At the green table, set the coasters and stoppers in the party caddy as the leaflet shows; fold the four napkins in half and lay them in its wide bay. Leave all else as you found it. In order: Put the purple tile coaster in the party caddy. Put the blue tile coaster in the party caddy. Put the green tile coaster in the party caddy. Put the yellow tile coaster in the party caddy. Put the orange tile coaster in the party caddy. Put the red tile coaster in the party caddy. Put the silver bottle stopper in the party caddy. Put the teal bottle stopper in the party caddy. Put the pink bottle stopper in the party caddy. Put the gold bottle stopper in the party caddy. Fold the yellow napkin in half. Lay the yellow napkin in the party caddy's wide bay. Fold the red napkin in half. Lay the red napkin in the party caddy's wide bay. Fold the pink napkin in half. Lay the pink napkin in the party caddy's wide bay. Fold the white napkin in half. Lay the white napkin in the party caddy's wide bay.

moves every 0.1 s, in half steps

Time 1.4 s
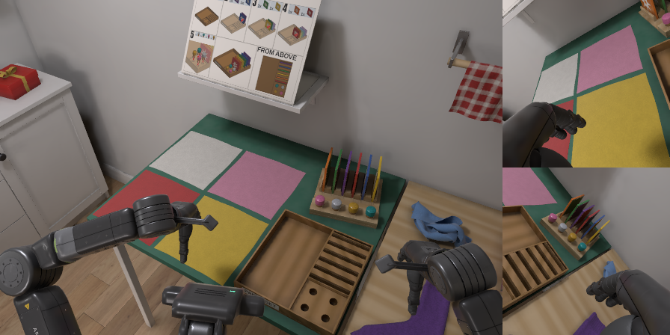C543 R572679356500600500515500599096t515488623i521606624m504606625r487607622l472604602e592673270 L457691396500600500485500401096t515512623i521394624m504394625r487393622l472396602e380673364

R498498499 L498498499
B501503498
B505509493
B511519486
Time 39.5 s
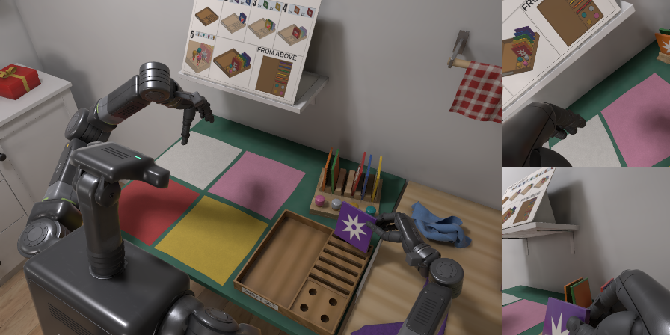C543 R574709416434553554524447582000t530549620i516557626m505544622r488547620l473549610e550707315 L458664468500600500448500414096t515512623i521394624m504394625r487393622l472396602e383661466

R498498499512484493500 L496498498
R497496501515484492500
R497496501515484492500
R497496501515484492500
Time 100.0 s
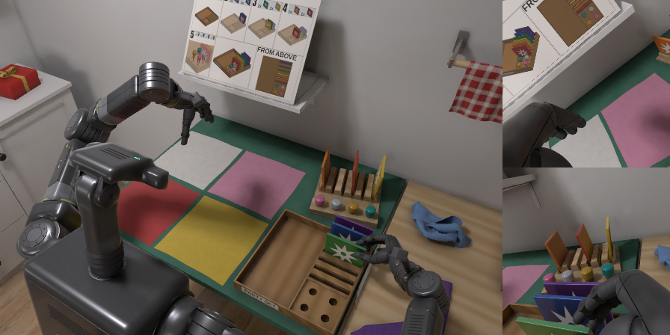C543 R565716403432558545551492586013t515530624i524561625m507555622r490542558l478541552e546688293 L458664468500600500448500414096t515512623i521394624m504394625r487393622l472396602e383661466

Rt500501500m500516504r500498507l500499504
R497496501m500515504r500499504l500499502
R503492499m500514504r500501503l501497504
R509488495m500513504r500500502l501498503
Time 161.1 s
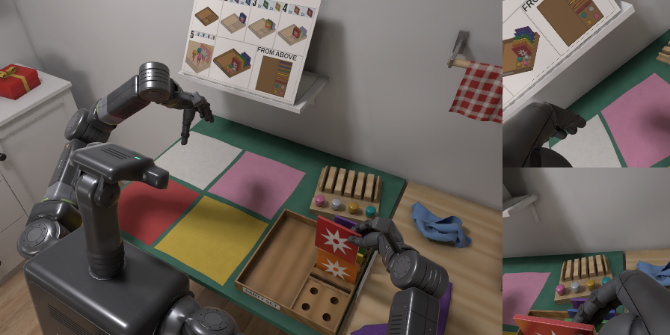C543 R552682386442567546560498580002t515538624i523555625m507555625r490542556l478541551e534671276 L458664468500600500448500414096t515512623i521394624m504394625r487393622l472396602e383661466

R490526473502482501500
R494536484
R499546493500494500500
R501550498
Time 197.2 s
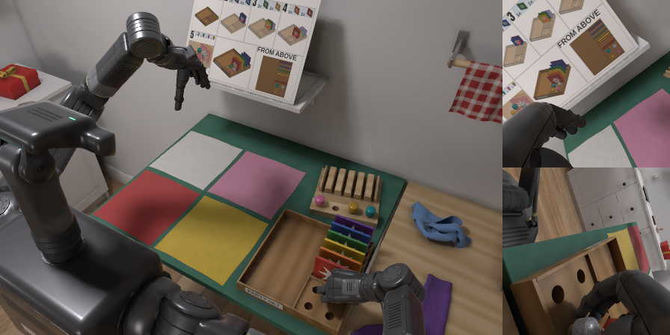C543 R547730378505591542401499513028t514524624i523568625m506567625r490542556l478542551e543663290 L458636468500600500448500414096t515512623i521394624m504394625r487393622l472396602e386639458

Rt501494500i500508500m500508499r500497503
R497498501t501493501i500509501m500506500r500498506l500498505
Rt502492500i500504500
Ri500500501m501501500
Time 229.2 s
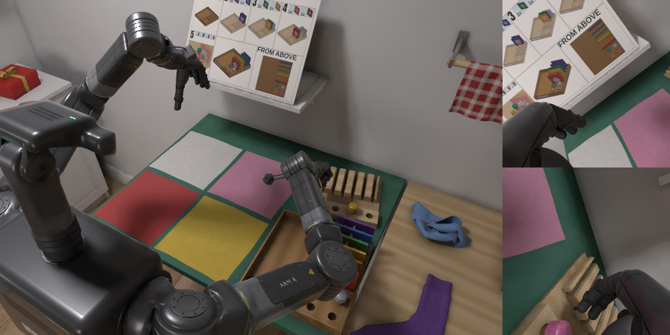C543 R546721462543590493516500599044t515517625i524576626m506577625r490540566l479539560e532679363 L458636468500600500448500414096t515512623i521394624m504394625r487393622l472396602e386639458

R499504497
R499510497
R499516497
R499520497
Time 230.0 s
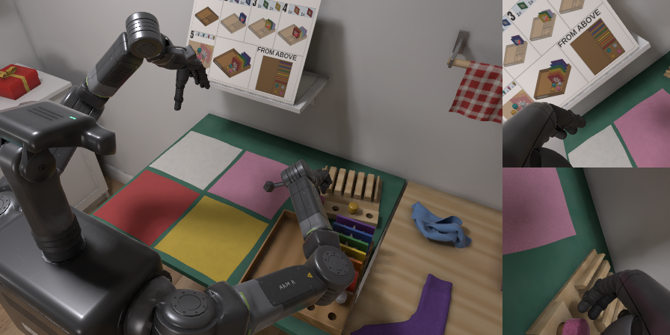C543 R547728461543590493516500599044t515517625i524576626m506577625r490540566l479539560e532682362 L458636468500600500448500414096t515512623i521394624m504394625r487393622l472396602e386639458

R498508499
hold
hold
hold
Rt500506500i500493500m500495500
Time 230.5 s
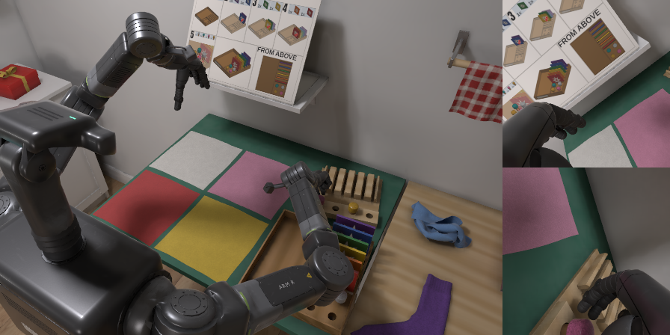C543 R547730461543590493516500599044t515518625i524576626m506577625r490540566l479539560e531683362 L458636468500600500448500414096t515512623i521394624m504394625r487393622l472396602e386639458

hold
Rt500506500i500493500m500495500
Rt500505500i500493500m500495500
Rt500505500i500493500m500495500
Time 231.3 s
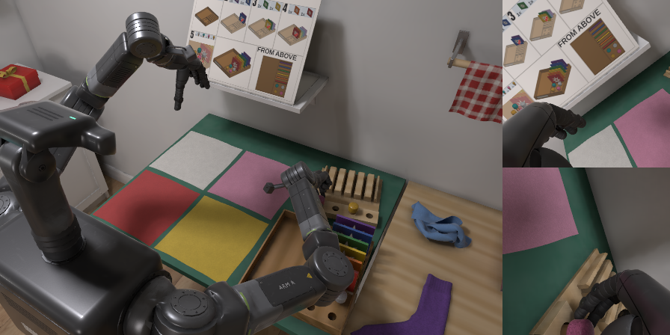C543 R547730461543590493516500599026t514524624i524565626m506564626r490540566l479539560e531683362 L458636468500600500448500414096t515512623i521394624m504394625r487393622l472396602e386639458

Rt501501500m500494500
Rt501503500i499498500m500499500
Rt501508499i499496499m500498498r500500498l500500499
Rt500510498i499495499r500500497l501500497
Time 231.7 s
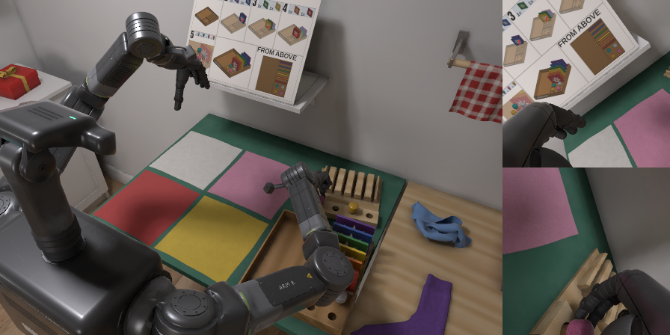C543 R547730461543590493516500599024t515524624i524564626m506562625r490540565l479539559e531683362 L458636468500600500448500414096t515512623i521394624m504394625r487393622l472396602e386639458

Rt500510498i500494499m500496498
Rr500500497l501500497
R498496499501500498500r500500497l500500497
Rt501510498r500500497
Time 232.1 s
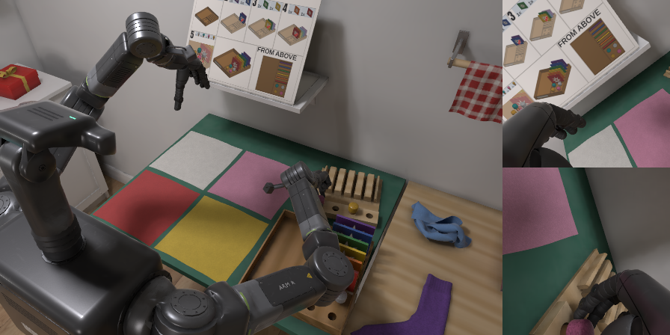C543 R547729461543590493516500599023t514525624i525564626m507562625r490540561l479539555e531683362 L458636468500600500448500414096t515512623i521394624m504394625r487393622l472396602e386639458

Rr500500497l500500498
Rm499495498r500500497l500501498
Ri498494498l500501498
R501498498t501511498r500501498
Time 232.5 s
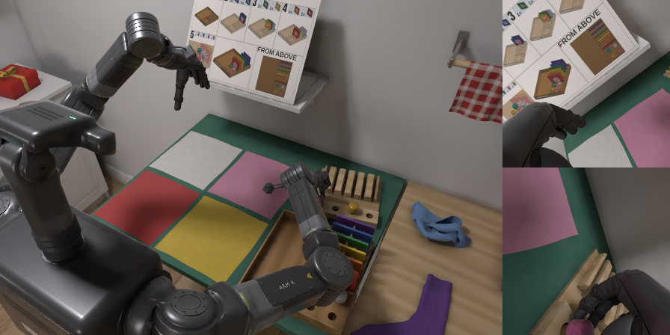C543 R547729461544590493516500599023t514525624i524564626m506562625r490540558l479540553e531683362 L458636468500600500448500414096t515512623i521394624m504394625r487393622l472396602e386639458

Rl500501499
Rl500501499
Rr499501499
Rt501512497l500501499
R499498497
Ri499493498r500502499
R499496497
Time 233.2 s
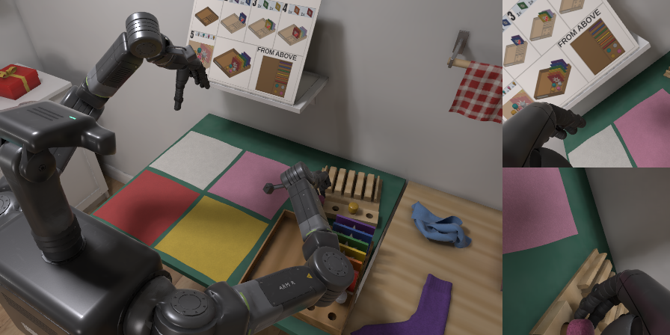C543 R547730461544590493516500599023t514525624i524564626m506562625r490542556l478542551e531683362 L458636468500600500448500414096t515512623i521394624m504394625r487393622l472396602e386639458

R501492498t501512497
R501488498
R499484497e504488502
R499480497
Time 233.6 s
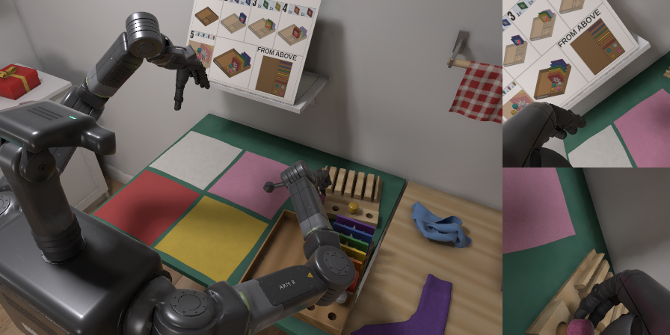C543 R547728461544590493516500599023t514525624i524564626m506562625r490543556l478542551e532682362 L458636468500600500448500414096t515512623i521394624m504394625r487393622l472396602e386639458

R499474497
R497466496
R497458496
R496448494
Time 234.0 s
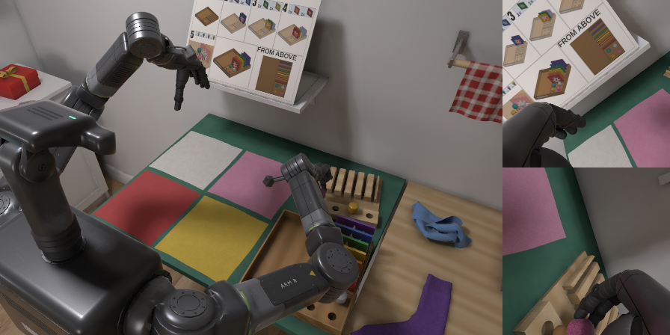C543 R547721461544590493516500599023t514525624i524564626m506562625r490543556l478542551e533679362 L458636468500600500448500414096t515512623i521394624m504394625r487393622l472396602e386639458

R495442491
R493432490
R492430489
R492432483499496502500
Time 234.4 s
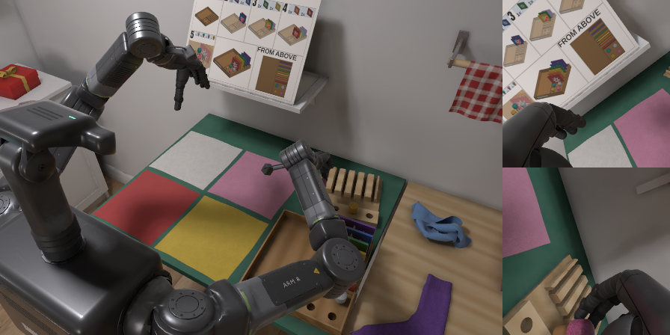C543 R545707459544590493516500599023t514525624i524564626m506562625r490543556l478542551e535675361 L458636468500600500448500414096t515512623i521394624m504394625r487393622l472396602e386639458

R493440477499492502500e518472484
R494454466500486500500
R495466454500482500500
R496478438500474500500
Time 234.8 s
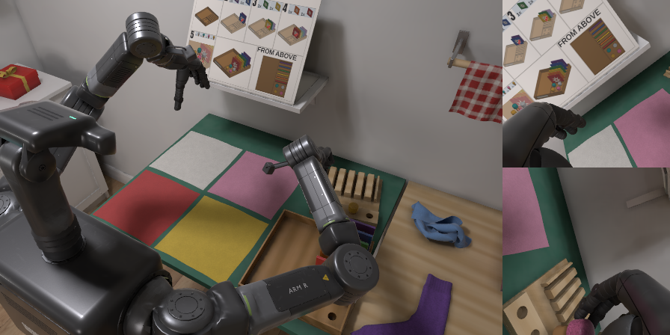C543 R545699451544590498505500600023t514525624i524564626m506562625r490543556l478542551e540671355 L458636468500600500448500414096t515512623i521394624m504394625r487393622l472396602e386639458

R496486428499468502500
R495494420499462502500
R494496418500462500500
R494496418500462500500
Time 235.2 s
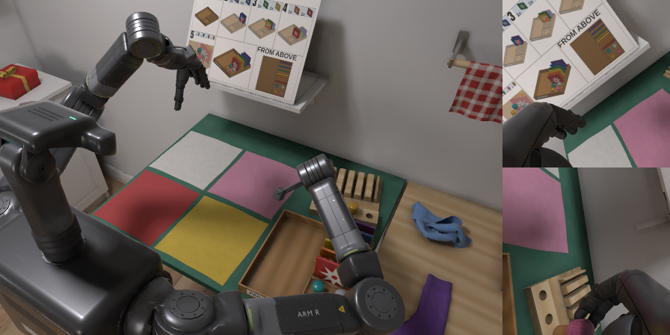C543 R544698435543590510479500598023t514525624i524564626m506562625r490543556l478542551e546670336 L458636468500600500448500414096t515512623i521394624m504394625r487393622l472396602e386639458

R496496419499460502500
R495496420499460502500
R496496419500462500500
R496496419500462500500
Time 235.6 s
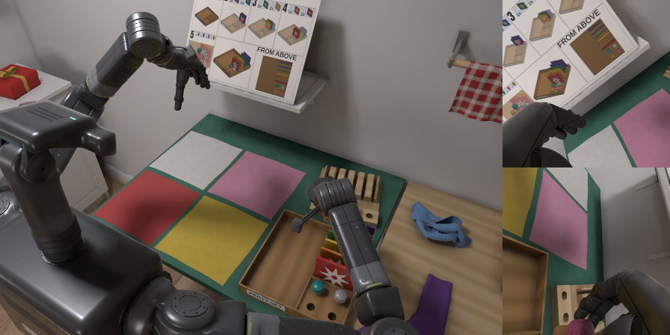C543 R543697419539590521453500588023t514525624i524564626m506562625r490543556l478542551e548667316 L458636468500600500448500414096t515512623i521394624m504394625r487393622l472396602e386639458

R496494419499462502500
R496494423499462502500
R497496426499464502500
R497498426499464502500
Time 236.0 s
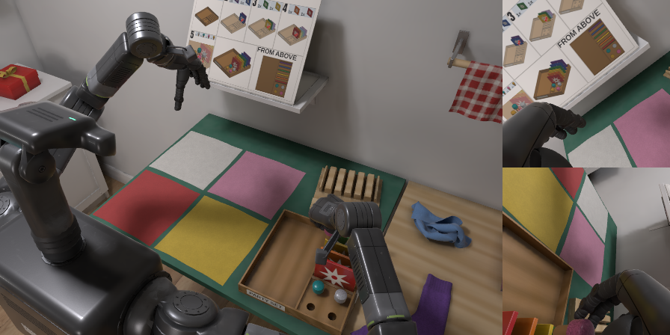C543 R543697404532590531431499573023t514525624i524564626m506562625r490543556l478542551e546662299 L458636468500600500448500414096t515512623i521394624m504394625r487393622l472396602e386639458

R497496421500462500500
R495496420498460499500
R495494420498460499500
R498496420499462502500
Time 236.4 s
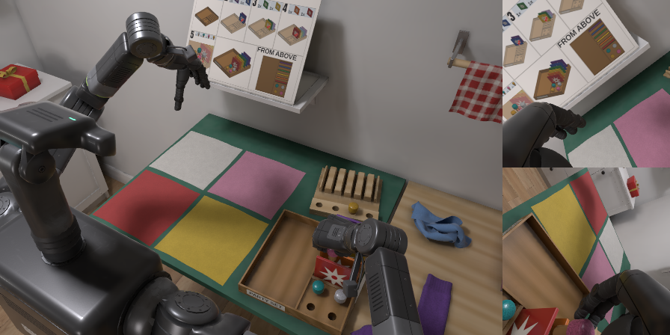C543 R542696387523590538414500551023t514525624i524564626m506562625r490543556l478542551e542655285 L458636468500600500448500414096t515512623i521394624m504394625r487393622l472396602e386639458

R497496421499462502500
R497496421499462502500
R498498424500462500500
R497504435500466500500
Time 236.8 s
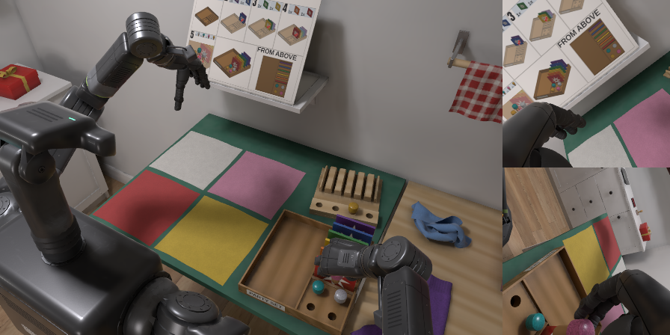C543 R541696372511589543403500526023t514525624i524564626m506562625r490543556l478542551e537647276 L458636468500600500448500414096t515512623i521394624m504394625r487393622l472396602e386639458

R498512448498474499500
R500526462497480501500
R500538476498486499500
R500548491
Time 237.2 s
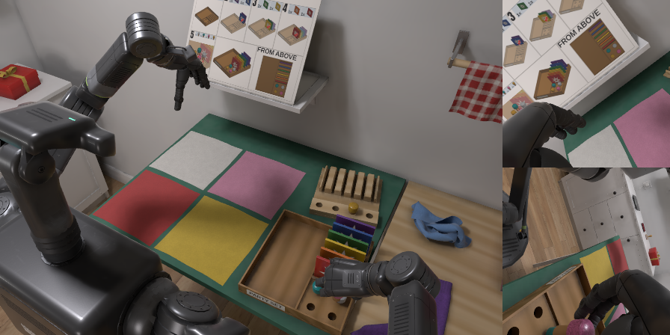C543 R541702365506590544401500513023t514525624i524564626m506562625r490543556l478542551e535645274 L458636468500600500448500414096t515512623i521394624m504394625r487393622l472396602e386639458

R502554501 L497498501
R500556504
R500552504500500500500
R500544504
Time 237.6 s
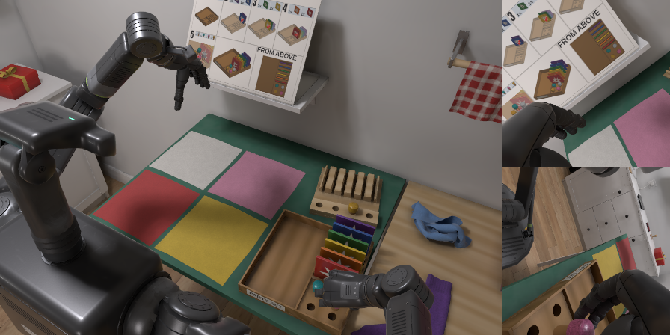C543 R542714366505590544401500513023t514525624i524564626m506562625r490543556l478542551e537647276 L458636468500600500448500414096t515512623i521394624m504394625r487393622l472396602e386639458

R501538503t500512497i499492498m500496499
R501530503
R499526502
R499518502
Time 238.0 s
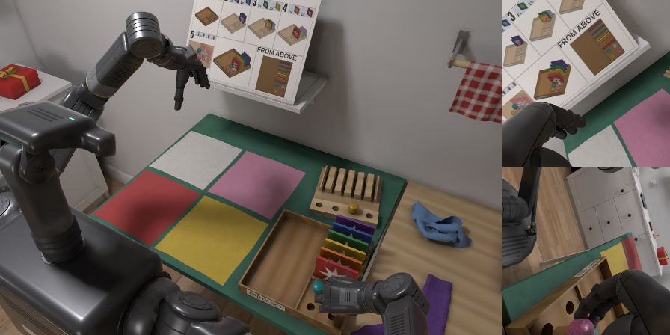C543 R542720366505590544401500513023t513526624i524564626m506563626r490543556l478542551e538650278 L458636468500600500448500414096t515512623i521394624m504394625r487393622l472396602e386639458

R499514502
R499510502
R497506501
hold
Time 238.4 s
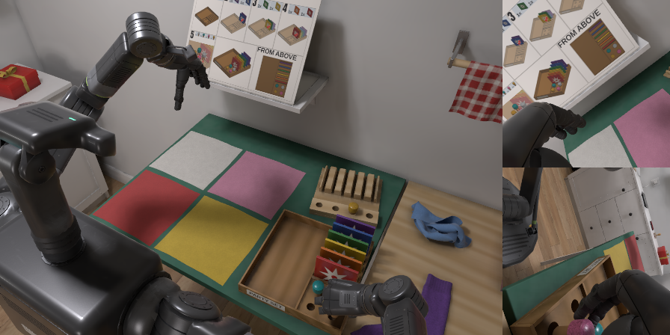C543 R542723367506590544401500513023t513526624i524564626m506563626r490543556l478542551e539651279 L458636468500600500448500414096t515512623i521394624m504394625r487393622l472396602e386639458

R497498501
Rt503512497
hold
hold
hold
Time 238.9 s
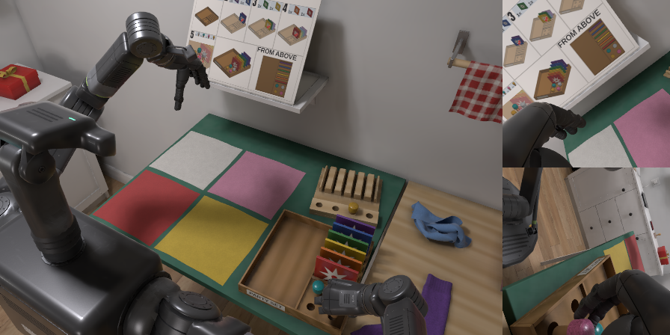C543 R542723367506590544401500513023t514526624i524564626m506562626r490543556l478542551e539651279 L458636468500600500448500414096t515512623i521394624m504394625r487393622l472396602e386639458

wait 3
R497498501499500502500
R496500500498500504500
R496502500497500505500
R497502501497500505500
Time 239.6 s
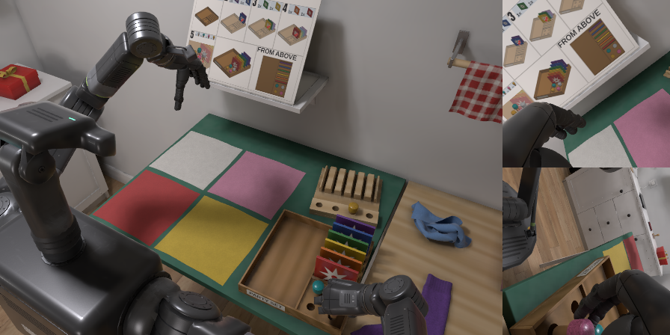C543 R542723367503590543401498513023t514526624i524564626m506562626r490543556l478542551e539652280 L458636468500600500448500414096t515512623i521394624m504394625r487393622l472396602e386639458

R497502501497500505500
R497504501498500504500
R497506501
R498504499
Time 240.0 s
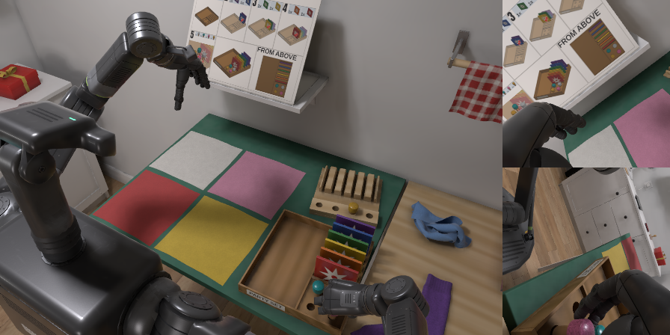C543 R542725367501591542401495513023t514526624i524564626m506562626r490543556l478542551e540653281 L458636468500600500448500414096t515512623i521394624m504394625r487393622l472396602e386639458

R498504499
R498504499
R498504499
R498502499
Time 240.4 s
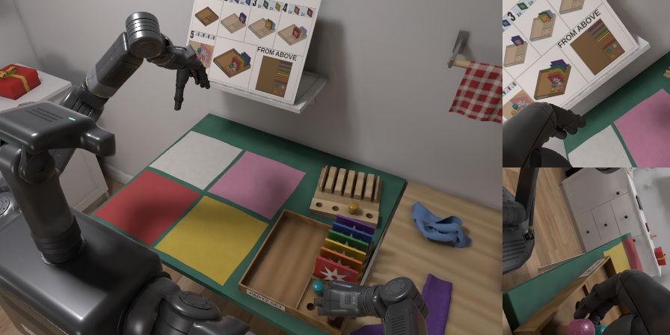C543 R542726367501591542401495513023t513526624i524564626m506562626r490543556l478542551e540653281 L458636468500600500448500414096t515512623i521394624m504394625r487393622l472396602e386639458

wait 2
R498504499t504517496i498489496m500493497
R498506499t504518495m500492497
R498508499t504519495i498489496
R498510499
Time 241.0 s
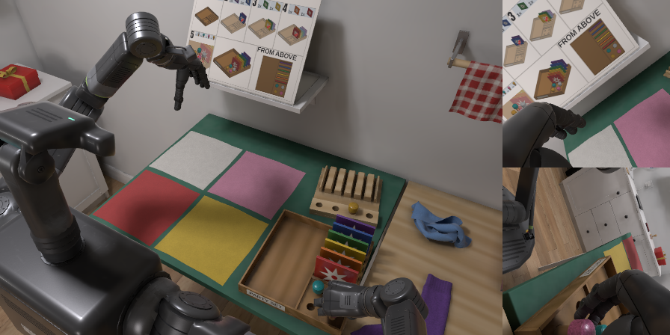C543 R542726367501591542401495513022t513526624i524563625m506562625r490543556l478542551e540654282 L458636468500600500448500414096t515512623i521394624m504394625r487393622l472396602e386639458

R498512499
R498514499
R498516499t505519495
R498518499
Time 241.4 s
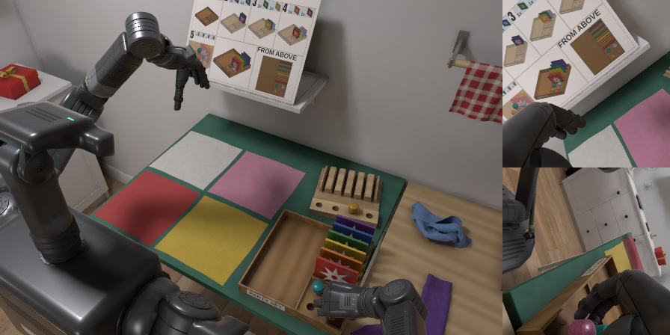C543 R542727367501591542401495513022t512526624i524563625m506562625r490543556l478542551e540654282 L458636468500600500448500414096t515512623i521394624m504394625r487393622l472396602e386639458

R498518499
R498520499
R498520499
R498522499
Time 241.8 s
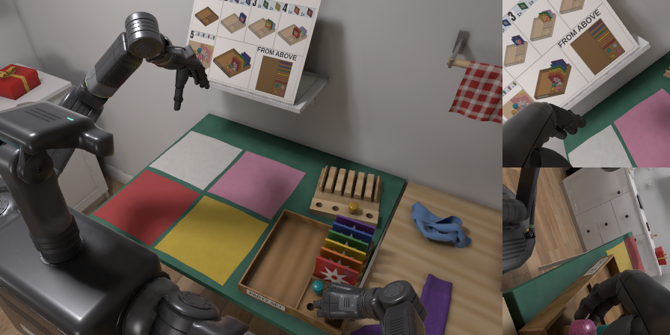C543 R542728367501591542401495513022t512526624i524563625m506562625r490543556l478542551e540654282 L457636468500600500448500414096t515512623i521394624m504394625r487393622l472396602e386639458

R498522499
R498522499
R498520499t507519495
hold
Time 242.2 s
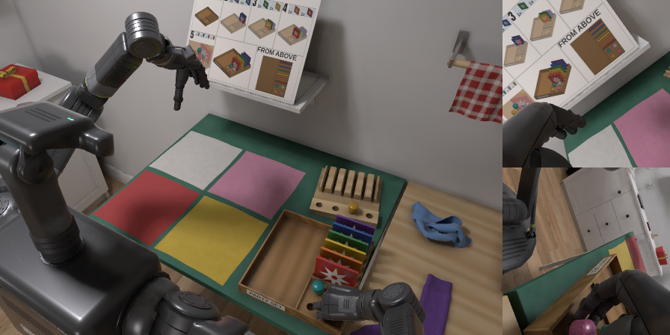C543 R542730367501591542401495513022t512526624i524563625m506562625r490543556l478542551e540655283 L457636468500600500448500414096t515512623i521394624m504394625r487393622l472396602e386639458

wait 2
R498508499
R498504499
R498500499t508519495
R498496499
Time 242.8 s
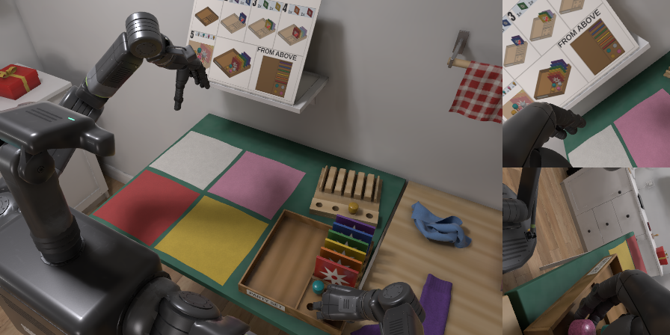C543 R542730367501591542401495513022t513526624i524563625m506562625r490543556l478542551e540655283 L458636468500600500448500414096t515512623i521394624m504394625r487393622l472396602e386639458

hold
hold
Rt505515497i499492498m500494498
Rt501505499i499497499m500498499
Rt499500500i500501500m500501500
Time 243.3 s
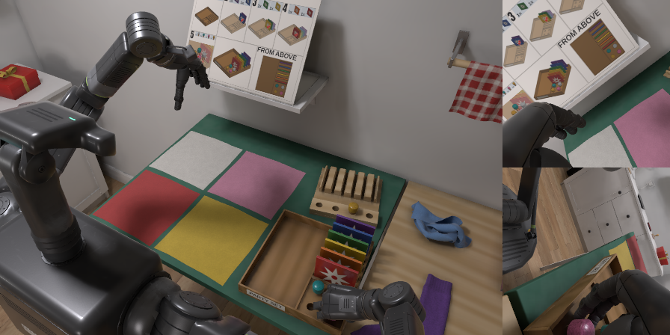C543 R542730367501591542401495513022t514525624i524564625m506562626r490543556l478542551e540655283 L458636468500600500448500414096t515512623i521394624m504394625r487393622l472396602e386639458

Rt500499500i500501500m500502500
Rt500498500i500502500m500502500
Rt501498500i500502500m500502500
Rt501497500i500503500m500503500
Ri500503500m500503500
Rt501500500m500505500r500499502l500499501
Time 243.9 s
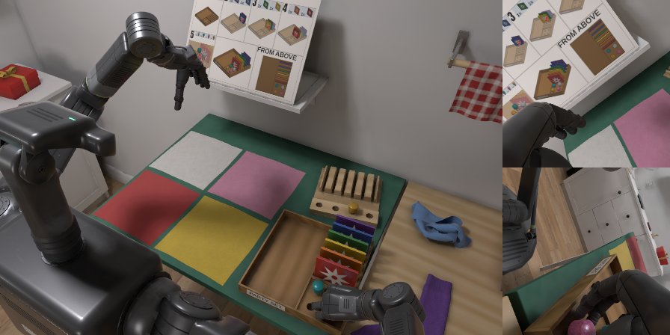C543 R542730367501591542401495513031t514522624i524569625m506567626r490543556l478542551e540655282 L458636468500600500448500414096t515512623i521394624m504394625r487393622l472396602e386639458

hold
Ri500501500l500499501
Rr500500502l501500501
Rl501500502
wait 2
R497494501
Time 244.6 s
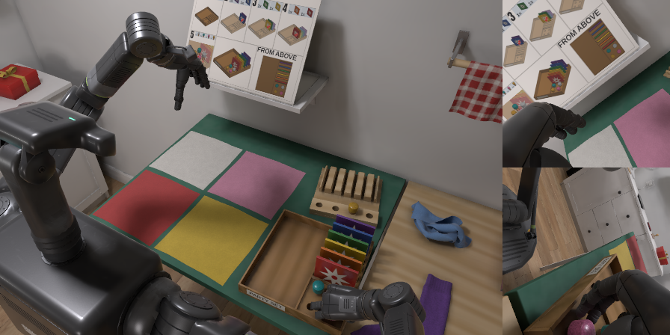C543 R542730367501591542401495513033t514522624i524570625m506570626r490542559l478541554e540655283 L458636468500600500448500414096t515512623i521394624m504394625r487393622l472396602e386639458

R497488501
R498480499502500496500t500501500r500499502l500500502
R497470496503498495500t500501500i500501500m500501500r500498503
R495458496503498495500r500499504l500500503
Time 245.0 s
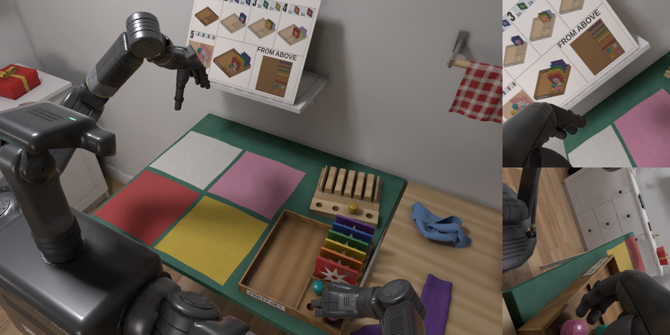C543 R542726367502590542401497513033t515523624i524570625m506571626r490541561l478541555e540653281 L458636468500600500448500414096t515512623i521394624m504394625r487393622l472396602e386639458

R494446495502500496500t500498500i500502500m500502500r500499504
R494436495502500496500i500502500r500500502
R495428496502500496500t500497500i500503500m500502499r500500502l500500501
R495422496t501497500i500503500m500502499
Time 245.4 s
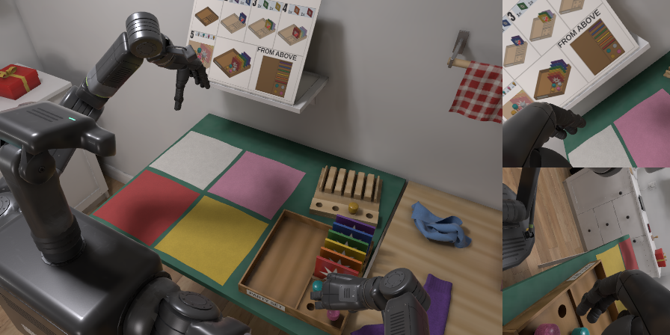C543 R541714366505590544401499512037t514521624i524572625m506573625r490540565l478541557e537648277 L458636468500600500448500414096t515512623i521394624m504394625r487393622l472396602e386639458

R495420497m500502500e489492481
R498426504500506500500t500497500i500503500m500503500r500500501l500499501e491496487
R501438516500512500500m500503500
R505454531498518499500t500498500m500502500
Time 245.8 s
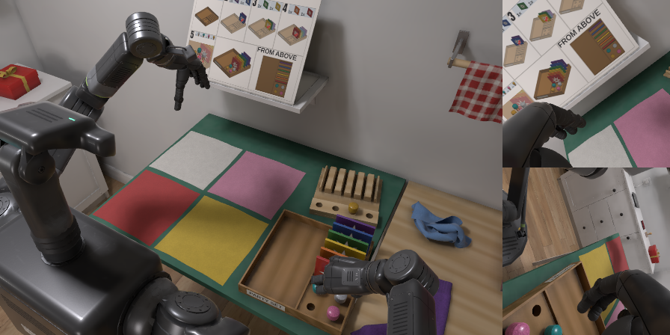C543 R541699367507590543401500517043t515518624i524576625m506576625r490540566l478540558e536646275 L458636468500600500448500414096t515512623i521394624m504394625r487393622l472396602e386639458

R509468546500524500500l501500501
R516484560500534500500
R520496569500538500500l501500501
R520500576500540500500
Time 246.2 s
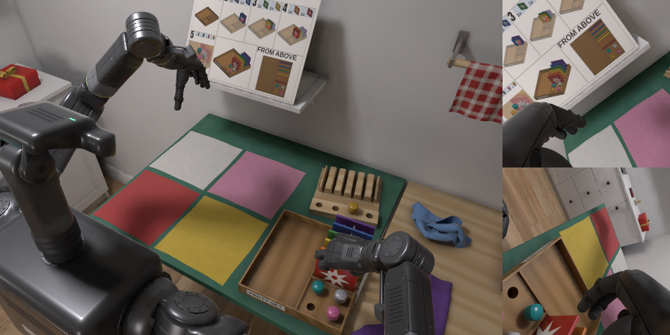C543 R545696378516590540407500537045t515517624i524576625m506577625r490540566l479540559e539650280 L458636468500600500448500414096t515512623i521394624m504394625r487393622l472396602e386639458

R519502577500542500500
R519500577501542498500
R520500576501542498500
R520500576501542498500
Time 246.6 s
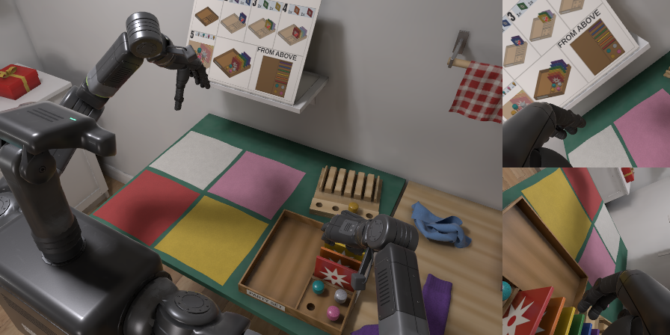C543 R550696394527590533422500563045t515517624i524576625m506577625r490540566l479540560e544657290 L458636468500600500448500414096t515512623i521394624m504394625r487393622l472396602e386639458

R522502576501542498500e518524559
R522502576501542498500
R522500576501542498500
R520502576501540498500
